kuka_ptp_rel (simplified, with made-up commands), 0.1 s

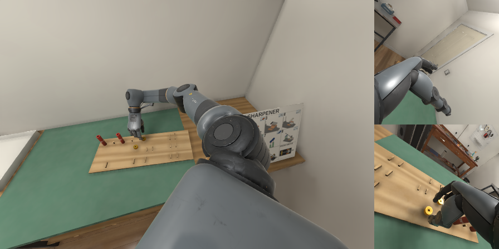R joints 58 52 -76 42 -54 89 51, 565 -293 899, 0 1 -100, -51 86 1, 23, tips 17 19 124, 26 73 125, 6 44 75, -13 40 66. L joints -46 80 68 137 -122 34 -40, 486 277 1347, 75 -67 -2, -66 -74 11, 96, tips 17 13 122, 29 -106 123, 6 -107 125, -18 -107 121. Torso joints 725. Base. Head -57 48. Camera 94 -66 1478, 37 -56 -74, -83 -55 0

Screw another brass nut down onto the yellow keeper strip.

R: PTP_REL {A1 -0.14, A2 -0.43, A3 -0.08, A4 -0.54, A5 -0.02, A6 -0.13, A7 -0.27}
R: GRIP(23.1)
L: PTP_REL {A1 0.01, A2 0.06, A3 -0.04, A4 -0.04, A5 -0.03, A6 -0.01, A7 0.04}
